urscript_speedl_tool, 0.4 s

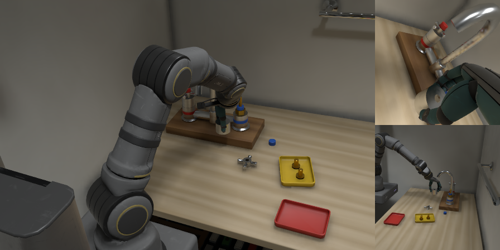R 48 650 1007, 1 100 1, -8 -1 100, 37, tips 13 13 105, 18 62 105, 3 63 105. Base. Camera 763, -4 54 84, 100 8 0

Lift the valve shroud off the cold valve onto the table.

speedl(in_tool([0.016, -0.022, 0.150, 0.00, 0.00, 0.00]), a=5)
rq_move(187)
set_thumb([0.000, 0.000, 0.000])
set_index([0.000, 0.000, 0.000])
set_middle([0.000, 0.000, 0.000])
set_base([0.000, 0.000, 0.000])
